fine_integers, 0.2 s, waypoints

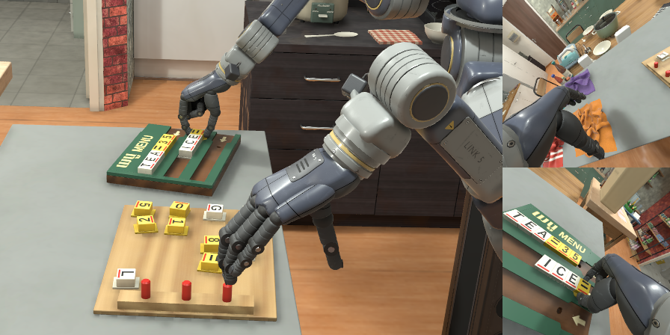R 442 -341 39, 2 0 -100, 94 -33 1, 13, tips 15 27 124, 15 65 125, 6 45 62, -10 42 56, -22 41 51. L 428 548 249, 0 0 -100, -100 0 0, 96, tips 15 12 123, 21 -106 124, 4 -106 125, -13 -107 122, -28 -104 102. Base. Camera 596 1319 716, -15 -90 -41, -99 14 5
44217,-34142,3915,25544,18119,187,1319,1481,2678,12403,1498,6484,12524,648,4511,6231,-989,4215,5616,-2157,4133,5077,42829,54842,24856,22206,-22196,-18,9600,1507,1199,12309,2109,-10567,12423,400,-10620,12530,-1253,-10690,12154,-2814,-10437,10222,0,0,0

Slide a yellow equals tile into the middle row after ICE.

44369,-33893,3975,25535,18122,208,1361,1481,2578,12403,1498,6584,12524,647,4434,6290,-1038,4165,5679,-2118,4134,5072,42843,54815,24858,22204,-22194,-13,9600,1507,1199,12309,2109,-10566,12423,399,-10620,12530,-1253,-10690,12154,-2814,-10437,10222,-12,-11,2
